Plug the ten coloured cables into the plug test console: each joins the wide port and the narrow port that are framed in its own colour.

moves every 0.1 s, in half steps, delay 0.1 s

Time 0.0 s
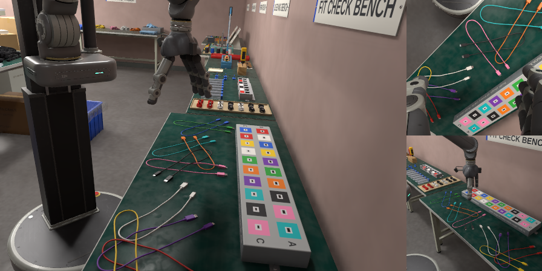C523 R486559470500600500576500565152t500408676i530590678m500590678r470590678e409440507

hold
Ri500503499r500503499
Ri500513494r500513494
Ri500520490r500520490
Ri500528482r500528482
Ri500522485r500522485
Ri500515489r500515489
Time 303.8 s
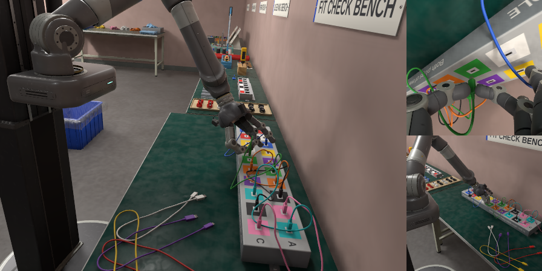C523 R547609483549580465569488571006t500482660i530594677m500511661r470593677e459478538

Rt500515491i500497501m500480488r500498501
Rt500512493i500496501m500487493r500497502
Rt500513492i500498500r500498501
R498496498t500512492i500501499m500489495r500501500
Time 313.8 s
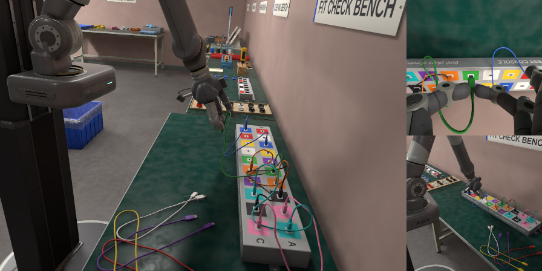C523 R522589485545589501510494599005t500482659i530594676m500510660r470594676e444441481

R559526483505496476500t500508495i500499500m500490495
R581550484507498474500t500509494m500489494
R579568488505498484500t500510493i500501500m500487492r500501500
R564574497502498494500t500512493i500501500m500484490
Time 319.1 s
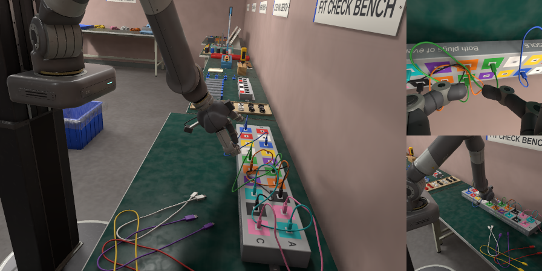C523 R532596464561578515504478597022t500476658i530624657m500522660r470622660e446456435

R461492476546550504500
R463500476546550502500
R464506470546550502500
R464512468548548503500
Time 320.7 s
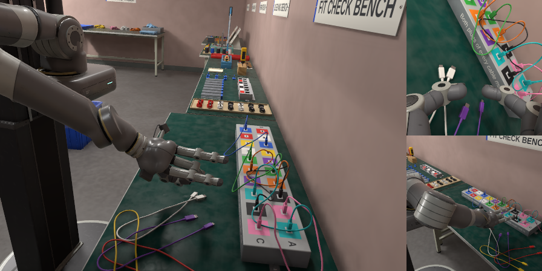C523 R500610427577560520558446438022t500476658i530624657m500522660r470622659e371509388

R473534449548534505500
R478532455542530506500
R482534465528520505500
R487532477514510501500
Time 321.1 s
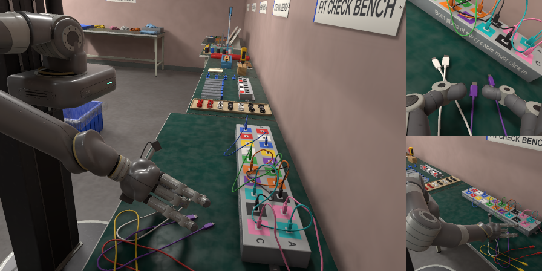C523 R494617415580556521539477411022t500476658i530624657m500522660r470622659e359520391

R493518488
hold
R500500500500500502500
hold
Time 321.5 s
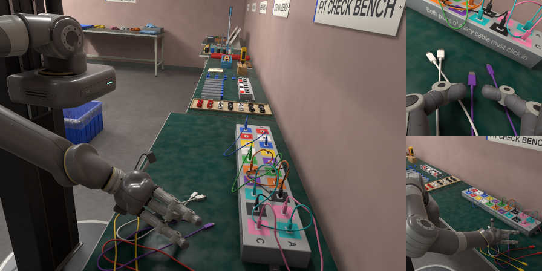C523 R492621412581554521535483408022t500476658i530624657m500522660r470622659e357525392

hold
R512506503
R524512507
R526516507498500502500
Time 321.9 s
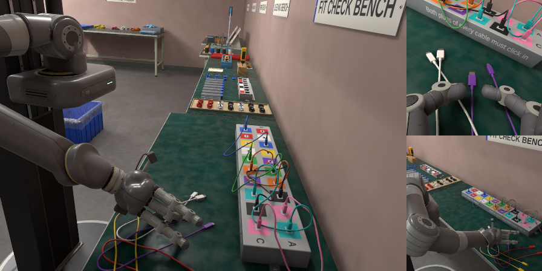C523 R493622412581555521535484408022t500476658i530624657m500522660r470622659e358525391

R522516507498500504500
R514518503498500504500
R506520502
R502516500
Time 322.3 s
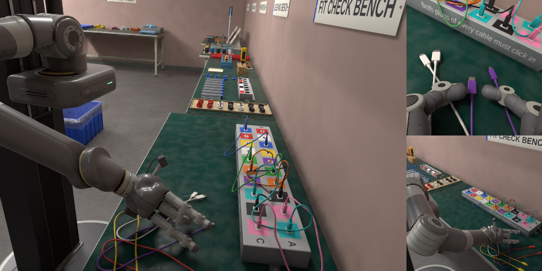C523 R498626413579557521536484408022t500476658i530624657m500522660r470622659e365527388

R500510502
hold
R500506500t500503501m500496500r500503497
Rt500504501m500495500
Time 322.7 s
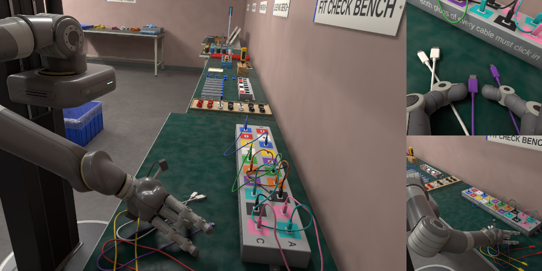C523 R498628414579557521536485408021t500477657i530624657m500522660r470622659e365528388

Rm500495500
Rt500504500m500495500r500503497
R502504496t500499500m500495500
Rm500495500
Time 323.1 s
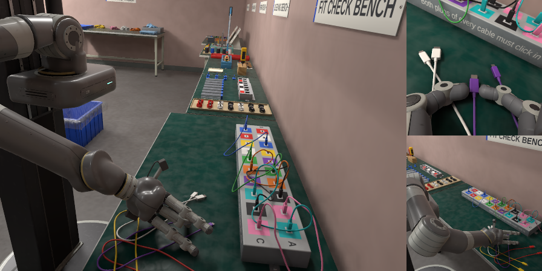C523 R498628414579557522536485408014t500480658i530624657m500517660r470621660e366528388

Rm500495500
Rm500495500
Rm500495500
Rt500501500m500499499
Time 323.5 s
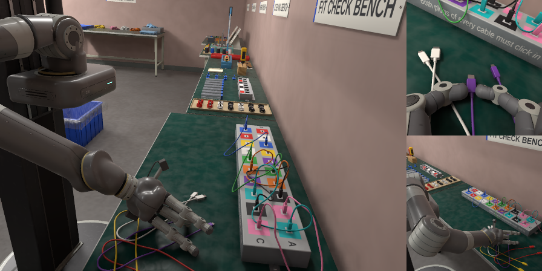C523 R498628414579557521536485408010t500478658i530624657m500511660r470621660e366528388

Rt500504499i500499501m500496497r500503498
Rt500506498i500495504m500493496r500499501
Rt500507498i500491508m500491496r500494505
Rr500492506
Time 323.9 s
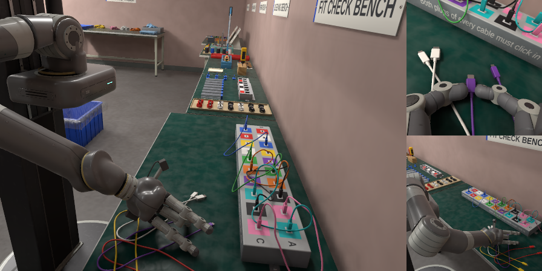C523 R498628414579557521536485408009t500478658i530623659m500511660r470622660e365528388

Ri500492506m500491495r500491507
Ri500492506r500491507
Rt500507497i500492506
R502500498t500509496i500493504m500489493
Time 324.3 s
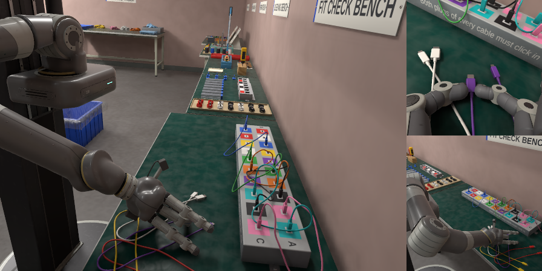C523 R498628414579557521536484408009t500478658i530613667m500511661r470617664e365528388

R502478500t500514493i500499501m500481488r500495504
R506452506498498500500t500518490i500501499m500474482r500495503
R513430517488492499500i500497501m500476483r500497502
R520418529474482495500t500514493i500497502m500480488r500497502
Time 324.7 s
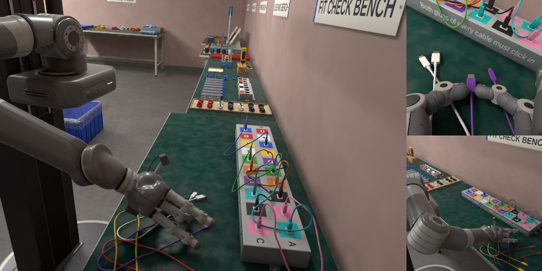C523 R499622414579558520536483408008t500479659i530610669m500511661r470610669e365523388

R526422539462472496500t500510495m500486492r500499501
R530432544454466494500t500511494m500485491r500501499e556416501
R533442548450464495500t500512493m500482489e560422505
R531448548450464495500t500514492i500503498m500480487e571418510
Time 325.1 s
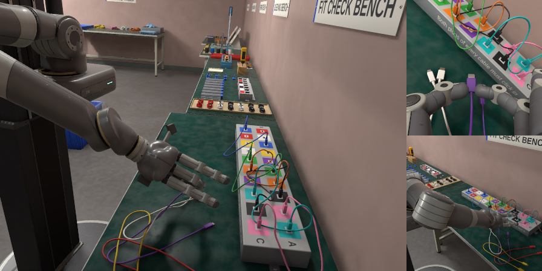C523 R504606422577561519551458425008t500479659i530605672m500511661r470606672e374505388

R533454550450462495500t500516491m500478485r500498501e581412518
R535458550452462497500t500517490m500475483r500496502e588410527
R537460552452462497500t500519488m500473481e592408539
R537462552450460497500r500496502e595408551
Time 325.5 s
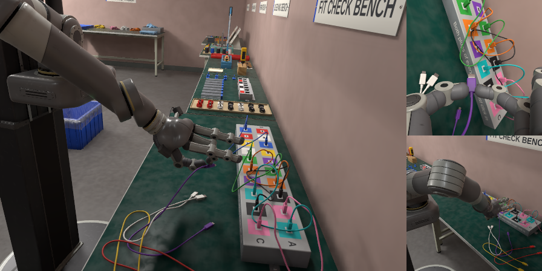C523 R512594434574566516567432470008t500479660i530606672m500511661r470604672e397480395

R537466554452458499500r500496502e593412563
R539468554452460499500r500496502e590416575
R539470552452460499500e587420586
R539474554454458498500e581426594
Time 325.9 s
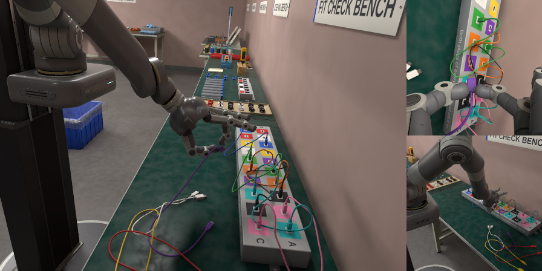C523 R520587445571569514568428513008t500479660i530606672m500511661r470600674e412465406

R541478552456456498500r500498501e575436598
R541480552456458500500e565448601
R539484548458460500500e555460591
R538488546460462500500e551470585
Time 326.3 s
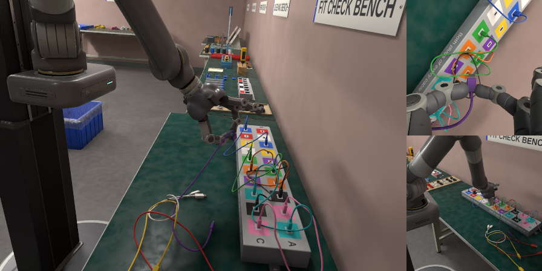C523 R529582457567573512555440558008t500479660i530606672m500511661r470598675e429451427

R540492542462462502500
R540498544464462502500
R542502546464462502500e546494568
R548512545464462502500e553506561
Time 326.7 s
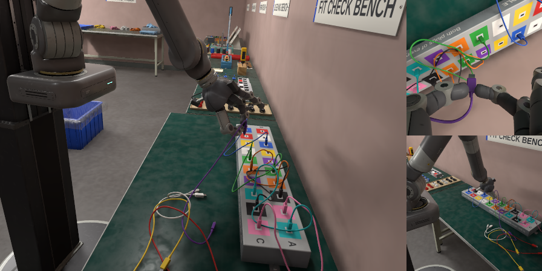C523 R539581468563577509529465589008t500479660i530606672m500511661r470597676e442446448

R554524543464462502500e561516563
R562548543472468501500e575536558
R568568540480478501500e585554550
R564580529490488501500e584566534
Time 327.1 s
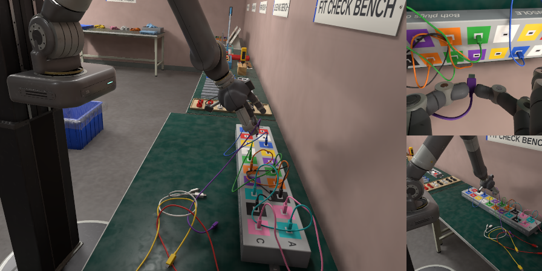C523 R550587477560580507507486599008t500479660i530606672m500511661r470597676e454451458

R555584515e575572514
R542572506e558566501
R530556502500502498500e542552496
R516532501
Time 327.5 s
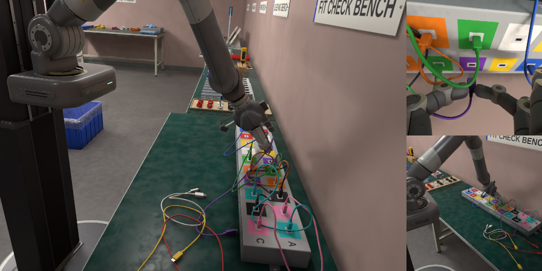C523 R562605481559580507501491600008t500479660i530606672m500511661r470597676e470466462

Rt500519488m500474482r500498500
R498500500t500516491i500501499m500479487r500497501
Rt500512493i500499500m500484491r500496502
Rt500511494i500501499m500485492r500496501
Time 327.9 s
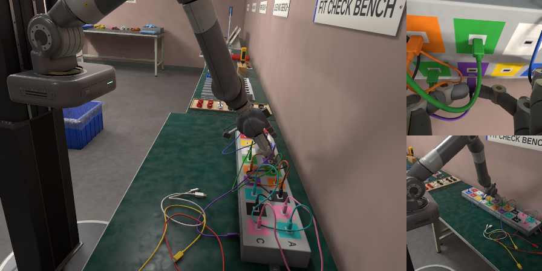C523 R564608481560580506502491600008t500479660i530604673m500511661r470595676e473469462

Rr500498501
Ri500506496
R500502500498500502500r500502499
R500506502496500504500
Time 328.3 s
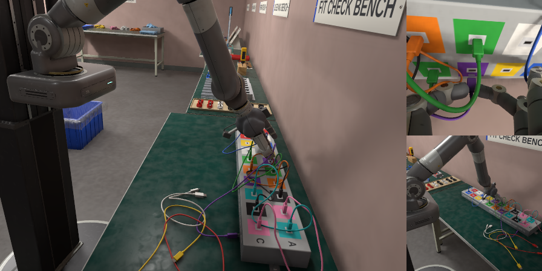C523 R564608481560580507502491600008t500479660i530601675m500511661r470593677e473469462

R500506504498500506500
R500504502
R500504498
R500506500
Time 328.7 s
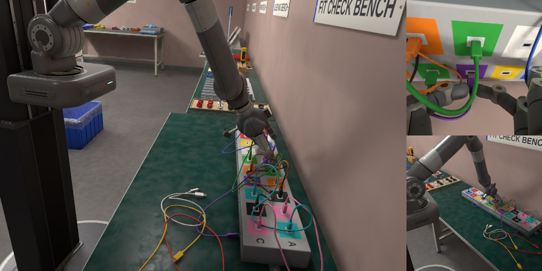C523 R564610482557582505502492600008t500479660i530601674m500511661r470594676e474469466

R500508500
R500508500
R500506500t500512493i500507496m500484490r500501500
Rt500513492m500481488
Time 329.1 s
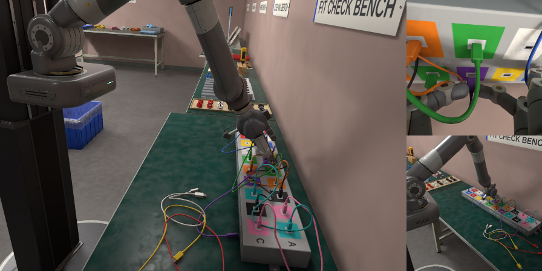C523 R564611482557582505502492600008t500480660i530601674m500511661r470594676e474470466

Rt500515491m500479486
Rt500517490m500476485
Rt500518489m500474483
R500506500500500500500t500523485m500467475
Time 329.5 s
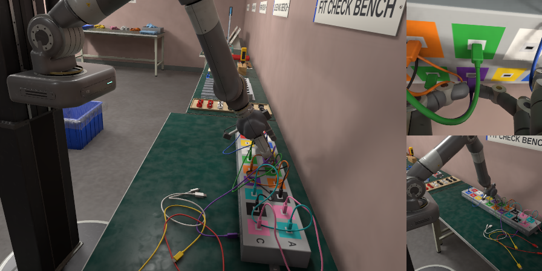C523 R564611482557582505502492600008t500480660i530606671m500511661r470595676e474470466

R498508500500500498500t500525483m500465472
R496516500502500496500m500465471
R496524498506496496500t500526482
R498526498512492497500
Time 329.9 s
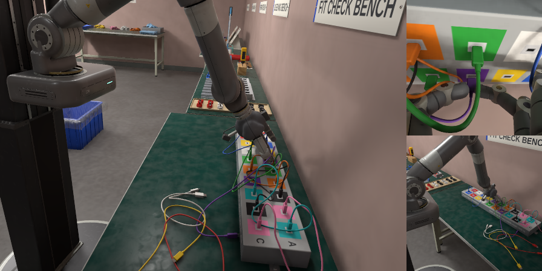C523 R564612482560580506501492600008t500480660i530607671m500511661r470595676e475471464

R498530498514490499500
R500530498512492501500
R500534498508494502500
R500534500
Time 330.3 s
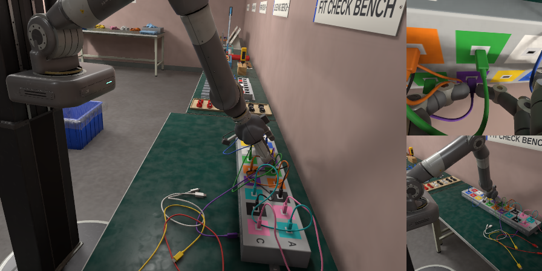C523 R564613481561578515496484599008t500481659i530607671m500512661r470595676e474476450

R500532500504498504500
R500528500
R498516500
R498508500
